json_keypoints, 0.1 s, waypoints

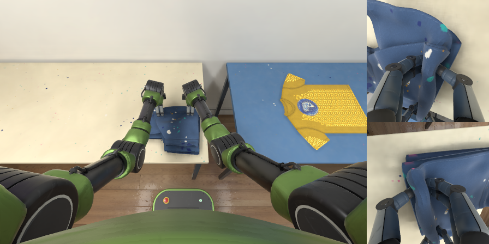R 601 -38 852, -25 1 -97, -97 3 25, 9, tips 0 -23 142, 12 3 143, -12 3 143. L 601 134 854, -25 -3 -97, 96 10 -26, 9, tips 0 13 142, 12 -13 146, -12 -13 146. Base. Head 0 63. Camera 96 0 1724, 45 0 -89, 0 -100 0
{"right": {"points": [631.2, -39.5, 968.2, 615.5, -38.8, 848.3, 587.5, -37.9, 855.5], "thumb": [0.0, -23.0, 141.6], "index": [11.5, 2.7, 142.9], "middle": [-11.5, 3.4, 142.8]}, "left": {"points": [631.4, 137.4, 969.6, 614.7, 135.2, 849.9, 587.0, 132.2, 857.2], "thumb": [0.0, 12.8, 142.2], "index": [11.5, -12.9, 146.0], "middle": [-11.5, -13.4, 145.7]}, "base": [0.0, 0.0, 0.000], "head": [0.001, 1.100]}

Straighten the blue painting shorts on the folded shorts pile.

{"right": {"points": [621.3, -39.5, 968.5, 609.9, -39.5, 848.6, 590.2, -38.9, 852.1], "thumb": [0.0, -0.6, 133.4], "index": [11.5, -19.2, 133.7], "middle": [-11.5, -18.8, 133.6]}, "left": {"points": [629.2, 138.0, 965.8, 609.0, 135.6, 847.2, 589.7, 133.7, 852.2], "thumb": [0.0, -9.9, 130.0], "index": [11.5, 9.3, 135.9], "middle": [-11.5, 7.9, 135.7]}, "base": [0.0, -0.4, 0.000], "head": [0.006, 1.100]}
